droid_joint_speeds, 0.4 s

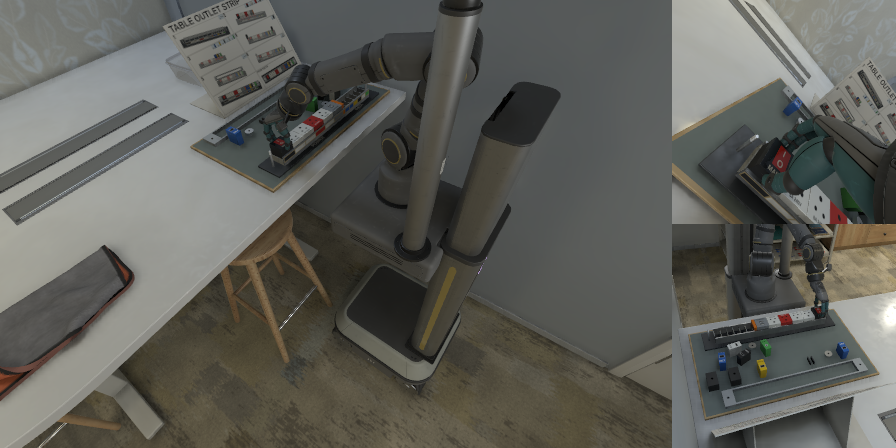R joints 18 -28 42 136 6 31 21, 368 138 1070, 0 -1 -100, 100 0 0, 39, tips 12 14 104, 17 65 105, 3 65 105. Torso joints 585. Base. Camera -225 619 1607, 42 -48 -77, -80 -60 -6

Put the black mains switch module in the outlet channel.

[0.03, 0.03, 0.05, 0.04, -0.02, -0.08, 0.04, 0.71, 0.001, 0.003, -0.003, 0.000, -0.004, 0.000, 0.000, -0.003, -0.001, 0.000, 0.000, 0.000, 0.000]
